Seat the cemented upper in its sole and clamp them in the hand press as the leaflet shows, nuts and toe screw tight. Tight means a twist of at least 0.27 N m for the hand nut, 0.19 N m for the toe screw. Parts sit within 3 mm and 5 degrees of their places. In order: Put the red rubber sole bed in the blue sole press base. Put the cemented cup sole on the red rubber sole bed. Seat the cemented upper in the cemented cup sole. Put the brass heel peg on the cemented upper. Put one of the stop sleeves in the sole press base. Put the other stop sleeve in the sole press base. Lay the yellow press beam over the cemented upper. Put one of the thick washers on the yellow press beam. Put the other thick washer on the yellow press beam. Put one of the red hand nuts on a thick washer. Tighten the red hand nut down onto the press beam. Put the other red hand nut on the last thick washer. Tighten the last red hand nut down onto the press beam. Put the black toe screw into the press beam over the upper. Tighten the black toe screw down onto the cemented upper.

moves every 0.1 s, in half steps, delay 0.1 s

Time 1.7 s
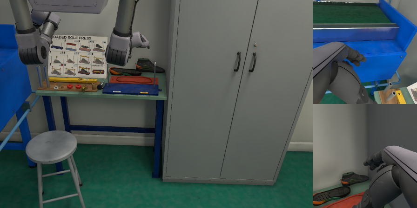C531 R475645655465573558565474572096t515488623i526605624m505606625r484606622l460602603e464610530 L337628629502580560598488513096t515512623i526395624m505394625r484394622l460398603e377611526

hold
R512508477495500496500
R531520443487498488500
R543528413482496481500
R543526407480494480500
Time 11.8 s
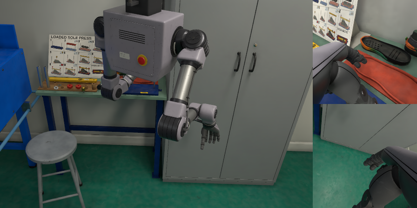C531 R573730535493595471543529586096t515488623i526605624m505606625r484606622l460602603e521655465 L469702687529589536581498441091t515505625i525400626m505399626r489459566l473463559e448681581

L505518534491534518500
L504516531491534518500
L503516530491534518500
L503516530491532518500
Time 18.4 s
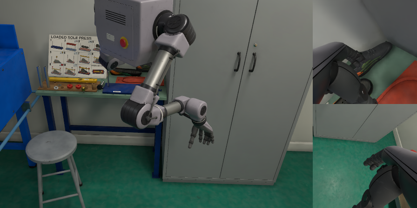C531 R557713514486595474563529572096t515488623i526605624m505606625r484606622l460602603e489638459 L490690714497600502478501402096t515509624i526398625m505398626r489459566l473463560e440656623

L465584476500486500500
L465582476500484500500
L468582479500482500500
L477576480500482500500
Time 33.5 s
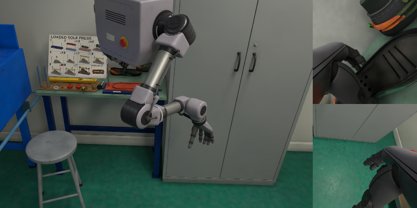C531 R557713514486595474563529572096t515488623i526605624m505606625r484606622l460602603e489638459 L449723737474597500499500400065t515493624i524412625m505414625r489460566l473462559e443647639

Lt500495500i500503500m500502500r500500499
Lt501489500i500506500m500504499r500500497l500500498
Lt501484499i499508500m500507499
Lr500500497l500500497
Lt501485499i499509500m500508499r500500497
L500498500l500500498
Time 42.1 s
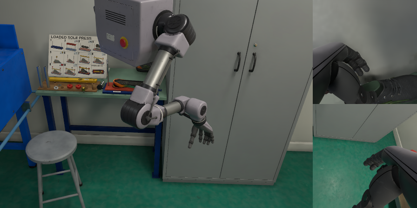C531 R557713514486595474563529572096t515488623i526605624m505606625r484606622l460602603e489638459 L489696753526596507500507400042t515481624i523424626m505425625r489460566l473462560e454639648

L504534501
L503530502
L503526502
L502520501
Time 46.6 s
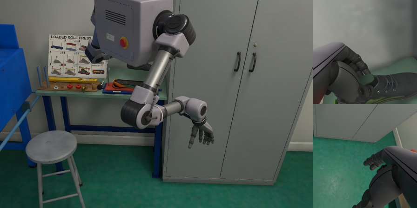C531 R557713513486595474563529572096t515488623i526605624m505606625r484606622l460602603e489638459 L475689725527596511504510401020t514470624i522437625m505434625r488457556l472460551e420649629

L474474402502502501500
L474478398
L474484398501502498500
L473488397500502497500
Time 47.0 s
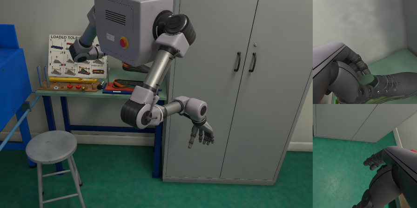C531 R557713513486595474563529572096t515488623i526605624m505606625r484606622l460602603e489638459 L470684704526596513504512401020t514470624i522437625m505434625r488457556l472460551e400644619

L472498398495502496500
L471506406495502496500
L471512423494504498500
L475514441494504498500
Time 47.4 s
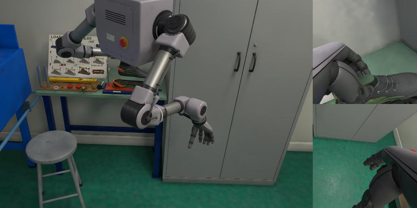C531 R557713513486595474563529572096t515488623i526605624m505606625r484606622l460602603e489638459 L464684684528595511503511401020t514470624i522437625m505434624r488457556l472460551e385634609

L482512461494502498500
L488510473
L492506487
hold
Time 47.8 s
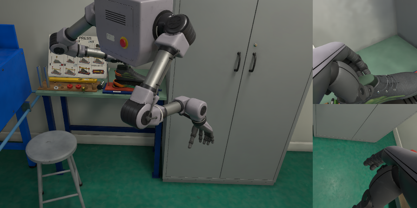C531 R557713513486595474563529572096t515488623i526605624m505606625r484606622l460602603e489638459 L461687677528596508502508400020t515470624i522437625m505434625r488457556l472460551e379628606

hold
hold
hold
hold
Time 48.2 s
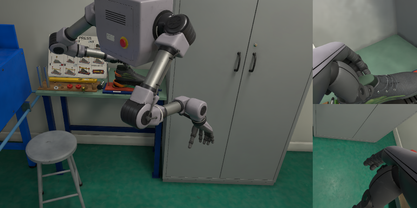C531 R557713513486595474563529572096t515488623i526605624m505606625r484606622l460602603e489638459 L461688676529596508502507400020t515470624i522437625m505434625r488457556l472460551e378628605

L501498498t507465484m500517493
hold
hold
hold
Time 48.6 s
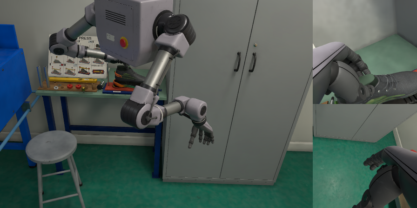C531 R557713513486595474563529572096t515488623i526605624m505606625r484606622l460602603e488638459 L461688676528596507502507400020t516470624i522437625m505434624r488457556l472460551e379628605

L499498502498504499500
L500500500500506497500
L497502500500506497500
L499504502500506497500
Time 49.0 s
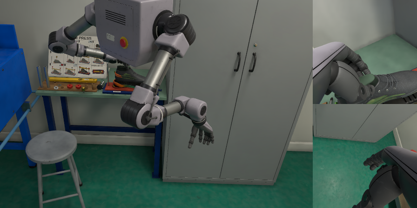C531 R557713514486595474563529572096t515488623i526605624m505606625r484606622l460602603e489638459 L461688676530595506499507400020t517470624i522437625m505435624r488457556l472460551e378626606

L499508502
L500512500
L501514498t503465484
L500516500
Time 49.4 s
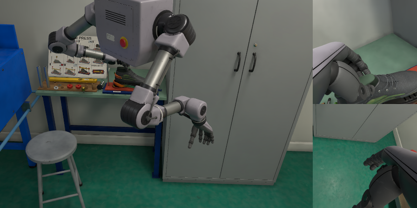C531 R557713513486595474563529572096t515488623i526605624m505606625r484606622l460602603e489638459 L460691675530595505497507400020t517470624i522437625m505435624r488457556l472460551e377626605

L500514503
L502514501
L502508501
hold
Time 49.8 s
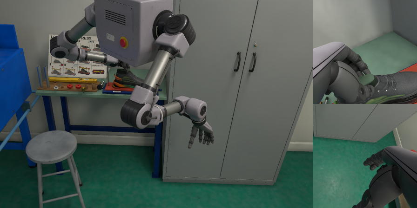C531 R557713513486595474563529572096t515488623i526605624m505606625r484606622l460602603e488638459 L461694676531595506497507400020t515470624i522437625m505434624r488457556l472460551e380631601

hold
L498506499t503473490i499515495m500512496
Lt501490498i500505499m500504499
Lt500501500i500499500m500500501
Lm500499500
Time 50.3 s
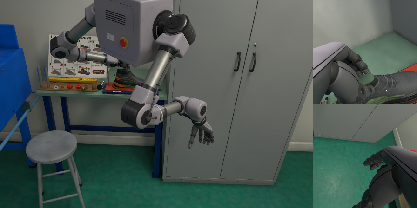C531 R557713514486595474563529572096t515488623i526605624m505606625r484606622l460602603e489638459 L461694676530595506497507400021t515471624i522436625m505434625r488457556l472460551e380632601

Li500499500
Lt500500499m500499499
Lt500501500i500498500m500498500
Lt500506500i501494500m500494500r500501503l500501502
Lt499507500i501492499m500492500r500501505l501502505
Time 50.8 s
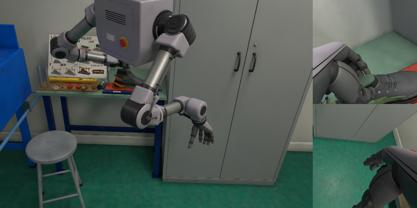C531 R557713514486595474563529572096t515488623i526605624m505606625r484606622l460602603e489638459 L460695676531595506497507400027t516474624i522434626m505431625r488457556l472460551e381632601

L500500500i500495500m500494500r500501506l501503506
Lt500501500m500499500r500501506l500502505
Li500501500m500503500r500501505l500501504
Li500501500r500501504
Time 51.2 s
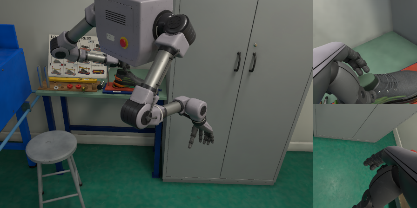C531 R557713514486595474563529572096t515488623i526605624m505606625r484606622l460602603e489638459 L460695676530595505497507400040t515481624i523427625m505424625r489459562l473463557e381632601

hold
hold
L494468501
L493440500
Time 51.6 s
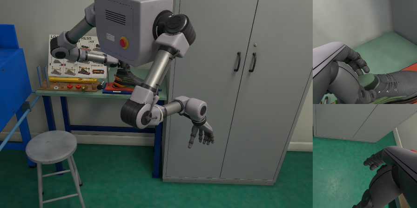C531 R557713513486595474563529572096t515488623i526605624m505606625r484606622l460602603e489638459 L460694676531595505497507400037t515479624i523428625m505427625r489460566l473463559e381632601

L510430507502490494500
L533438513502478487500
L559438515500470483500
L568432519499470482500
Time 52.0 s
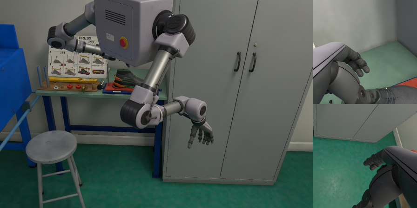C531 R557713514486595474563529572096t515488623i526605624m505606625r484606622l460602603e488638459 L464681677535593510507508401037t515479624i523428625m505427625r489460566l473463559e376622611

L575428524497474480500
L572434521496478482500
L549456512
L519484504
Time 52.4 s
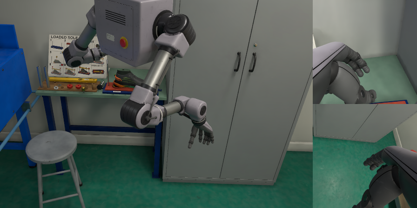C531 R557713514486595474564529572096t515488623i526605624m505606625r484606622l460602603e488638459 L479667682545588515525503403037t515479624i523428625m505427625r489460566l473463559e396645605

hold
L497500500500498500500
hold
hold
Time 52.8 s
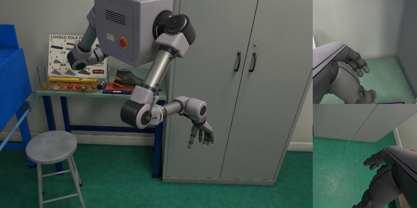C531 R557713514486595474563529572096t515488623i526605624m505606625r484606622l460602603e488638459 L480666682545588515526503404037t515479624i523428625m505427625r489460566l473463559e401649604

hold
B493498505
B482494512
B468489521
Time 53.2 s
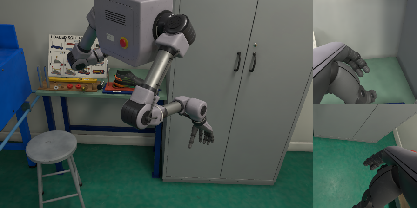C531 R557713514487596474563529572096t515488623i526605624m505606625r484606622l460602603e488638459 L478665681545588516527503404037t515479624i523428625m505427625r489460566l473463559e400649603

B456485528
B446481535
B440479539
B439478541
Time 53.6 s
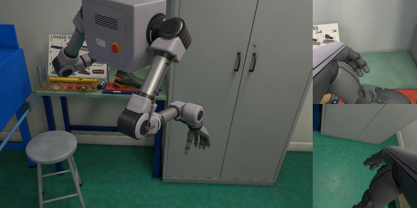C531 R550713502489595472557529577096t515488623i526605624m505606625r484606622l460602603e487638444 L458666662543588519535503406037t515479624i523428625m505427625r489460566l473463559e388649582

B438478541
B441479540
B449482534
B458486528
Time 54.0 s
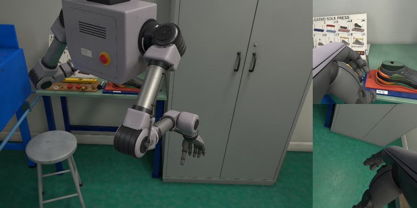C531 R543713485492595471547529583096t515488623i526605624m505606625r484606622l460602603e487638421 L433666634541588524546503411037t515479624i523428625m505427625r489460566l473463559e373649547

B469490520
B482494512
hold
hold
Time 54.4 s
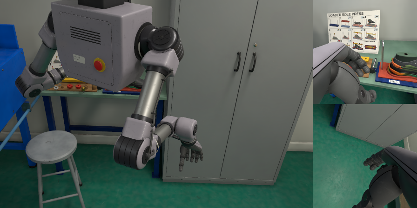C531 R541713478493595471543529585096t515488623i526605624m505606625r484606622l460602603e489638409 L423666621540588526550503414037t515479624i523428625m505427625r489460566l473463559e367649527

hold
hold
hold
hold
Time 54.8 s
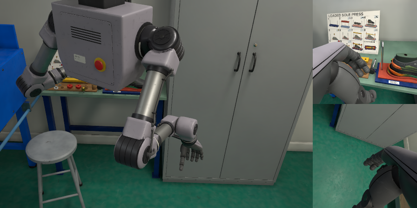C531 R541713479493595471543529585096t515488623i526605624m505606625r484606622l460602603e489638409 L423666622539588526550503414037t515479624i523428625m505427625r489460566l473463559e367649527

hold
L482526527498486499500
L463552555498472499500
L453566569498464499500
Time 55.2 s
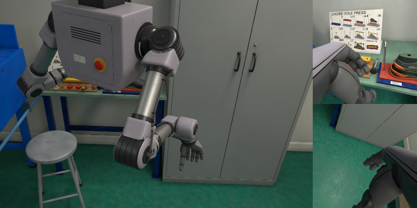C531 R541713479493595471543529585096t515488623i526605624m505606625r484606622l460602603e489638409 L421669626538588528556502417037t515479624i523428625m505427625r489460566l473463559e368650527

L452566567500464497500
L449568561500464497500
L445572559500464500500
L446570555500464500500
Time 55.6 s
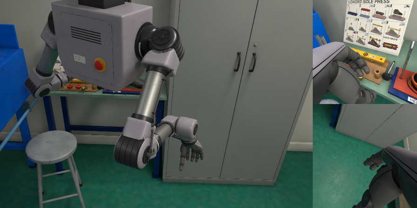C531 R541713479493595471543529585096t515488623i526605624m505606625r484606622l460602603e489638409 L410683639532588536574500433037t515479624i523428625m505427625r489460566l473463559e373653533

L446574552500462500500
L444574548500462500500
L443578542500462500500
L443580535499462502500
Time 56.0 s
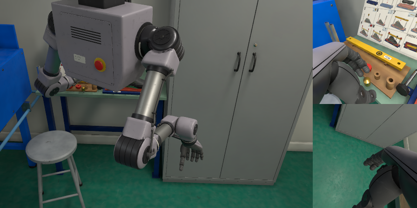C531 R541713479493595471543529585096t515488623i526605624m505606625r484606622l460602603e489638409 L399698650522588542589499454037t515479624i523428625m505427625r489460566l473463559e381655540

L446576529499462502500
L467550517499476502500
L487520508502490501500
hold
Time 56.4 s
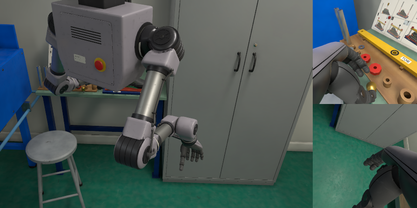C531 R541713479493595471543529585096t515488623i526605624m505606625r484606622l460602603e489638409 L390710655513589545596500472037t515479624i523428625m505427625r489460566l473463559e389656547

hold
L500514503
L501530506
L501534506
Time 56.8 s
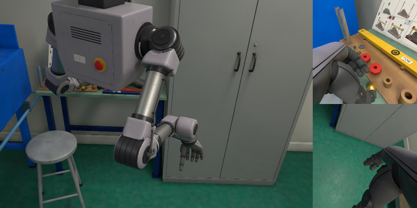C531 R541713479493595471543529585096t515488623i526605624m505606625r484606622l460602603e489638409 L390713655513588545596500473037t515479624i523428625m505427625r489460566l473463559e390656548

L501530506
L501524506
L502520504
L502512501
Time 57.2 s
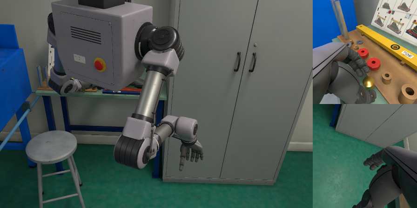C531 R541713479493595471543529585096t515488623i526605624m505606625r484606622l460602603e489638409 L390718656513588545596500473037t515479624i523428625m505427625r489460566l473463559e394657549

hold
L500500500
Li500502500
Lt500496500i500505500m500504500
Lt500493500i499508500m500508500
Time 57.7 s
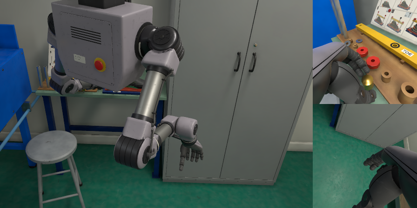C531 R541713479493595471543529585096t515488623i526605624m505606625r484606622l460602603e489638409 L390719656513588545596500473036t515479624i523429625m505427625r489460566l473463559e395657550

Lt500490500i499510500m500511500
Lt500490500i500505500m500510500
Lt500497500i500505499m500504500
Lt500501500i500502499m500499500
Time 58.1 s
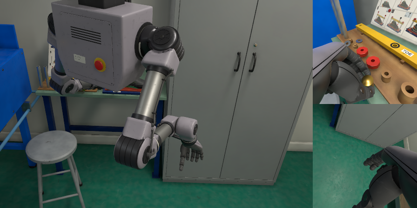C531 R541713479493595471543529585096t515488623i526605624m505606625r484606622l460602603e489638409 L390719656513588545596500473019t515471625i522436626m505437625r489460566l473463559e395657550

Lt501487495i499509497m500506497r500500499l500500499
Lt503471489i499515495m500512494r500500497l500500498
Lt505462483i498520493m500517492l500500497
Lt505465484m500517492r500500497
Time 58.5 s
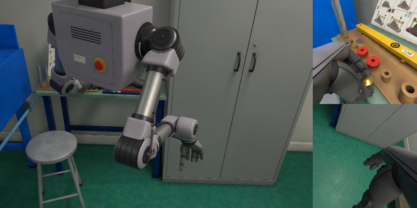C531 R541713479493595471543529585096t515488623i526605624m505606625r484606622l460602603e489638409 L390720656513588545596500473016t515470623i522438625m505438624r489460564l473463558e395657550

Lt505465484i498521492m500518492r500500497l500500498
L500496500t505466485l500500498
L500484500t504469486i498520492m500517492r500500497l500500498
L499472502t504471488i499518493m500515493r500499497l500500498
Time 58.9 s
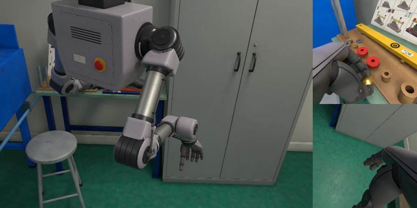C531 R541713479493595471543529585096t515488623i526605624m505606625r484606622l460602603e489638409 L390719656513588545596500473016t515469624i522438626m505438625r489460561l473463555e395657550

L499464502t504474490i499516494m500513494l500499498
L500466500t504476491i499515495m500512494r500499497l500499498
L500478500t504477492i499514495r500499498
L500492500t503478492m500511495l500499499
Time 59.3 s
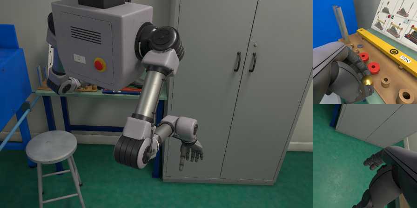C531 R541713479493595471543529585096t515488623i526605624m505606625r484606622l460602603e489638409 L390712656513588546596500473016t515469624i522438626m505438625r488459557l473462553e392656549

Lt503479492r500499499l500499499
Lt503479493i499513496r500499499
L506496499t503478492i499514495l500499499
L541482496497510500500t503476492i499515495m500512495l500499499
L580464490497522500500
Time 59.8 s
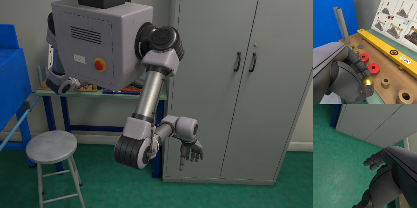C531 R541713479493595471543529585096t515488623i526605624m505606625r484606622l460602603e489638409 L390712656513588545596500473016t515470624i522438626m505439625r488457556l472461551e391656549

L600452490498528499500t503476491
L600444493498528499500
L593438500500528497500t503476491i499514495m500511495
L592434507500528497500t503477492
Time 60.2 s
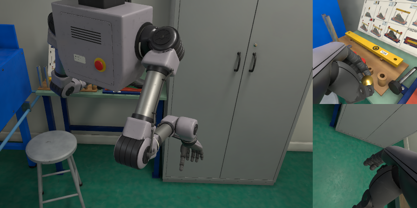C531 R541713479493595471543529585096t515488623i526605624m505606625r484606622l460602603e489638409 L409703654520589541590499457016t515470624i522438626m505439625r488457556l472460551e397659546

L590434513500528497500
L593430520500528497500
L588436529500530497500
L587442538498532499500
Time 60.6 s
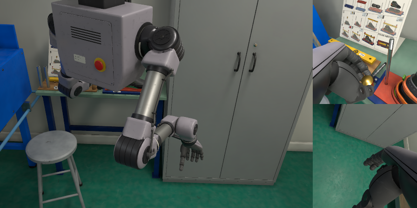C531 R541713479493595471543529585096t515488623i526605624m505606625r484606622l460602603e489638409 L428689657529589536580498440016t515470624i522438626m505439625r488457556l472460551e406660548

L583456553498536503500
L583468563496538505500t503478492i499513495m500510495
L569486562496534505500
L550500553498528506500
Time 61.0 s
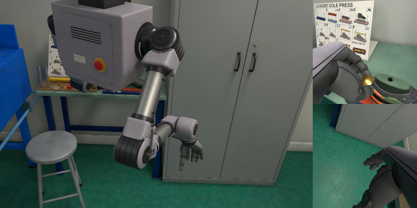C531 R541713479493595471543529585096t515488623i526605624m505606625r484606622l460602603e489638409 L445680666535590526563498423016t515470624i522438626m505439625r488457556l472460551e418656558

L530510540498520506500t503477492i499514495m500511495
L518512529498514506500t503476491
L509508514t503475491
hold
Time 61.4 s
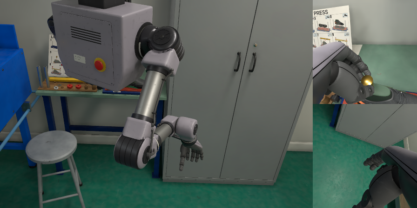C531 R541713479493595471543529585096t515488623i526605624m505606625r484606622l460602603e489638409 L453681675535592518550498413016t515470624i522438625m505439625r488457556l472460551e425651567

hold
L497500500
hold
L499502502
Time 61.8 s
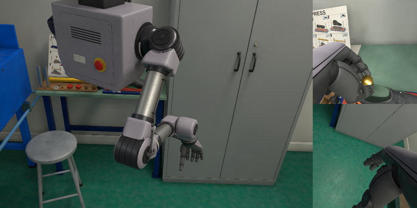C531 R541713479493595471543529585096t515488623i526605624m505606625r484606622l460602603e489638409 L454681675535592518549499413016t515470624i522438625m505439625r488457556l472460551e425651567

L500506500
L500506500
L500508500502500501500
L500512500
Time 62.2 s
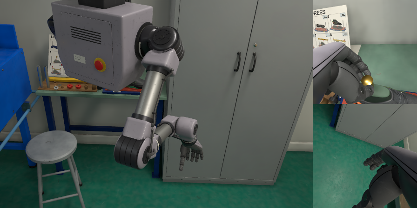C531 R541713479493595471543529585096t515488623i526605624m505606625r484606622l460602603e489638409 L454682675535592518550499413016t515470624i522438625m505439625r488457556l472460551e425651567

L500516500
L500518500
L500518500
L500518500
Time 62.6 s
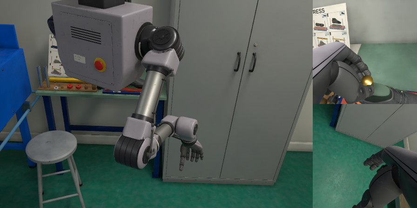C531 R541713479493595471543529585096t515488623i526605624m505606625r484606622l460602603e489638409 L454685676534592519550499413016t515470624i522438625m505439625r488457556l472460551e425651567

L500518500
hold
L500504500
hold
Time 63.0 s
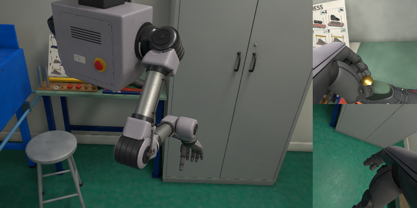C531 R541713479493595471543529585096t515488623i526605624m505606625r484606622l460602603e489638409 L454689676534592519550499413016t515470624i522438625m505439625r488457556l472460551e425651566

hold
Lt502488497i499507498m500506498
Lt499500500i500501500m500501500
Lt500501500i500499500m500499500
hold
Lt500500499i500499500m500499500
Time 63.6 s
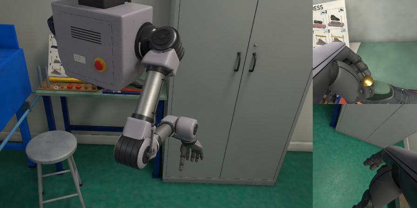C531 R541713479493595471543529585096t515488623i526605624m505606625r484606622l460602603e489638409 L453689676534592519550500413020t515472624i522437626m505438625r488457556l472460551e425651566

Li500499500m500498500
Lt500504500i501495500m500494500
Lt500507500i501492499m500492499r500502505l500501504
Li501494500m500494500r500503506
Lt500502500r500502508l500501504
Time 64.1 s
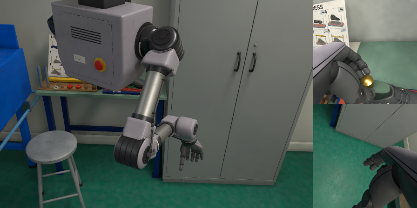C531 R541713479493595471543529585096t515488623i526605624m505606625r484606622l460602603e489638409 L454689676534592519550499413031t515477624i522431625m505431625r488458558l472461553e425651566

Lr500501506l500501505
hold
Lr500500502l500501504
hold
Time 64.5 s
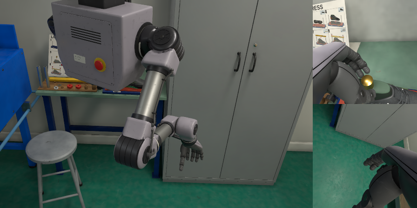C531 R541713479493595471543529585096t515488623i526605624m505606625r484606622l460602603e489638409 L454689676534592519550499413033t515478624i523429626m505429625r489460565l473462559e425651566

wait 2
L494468498
L488436496499500502500t500501500i500499499m500499500
L478412499498500506500
L466410502497500510500i500499500
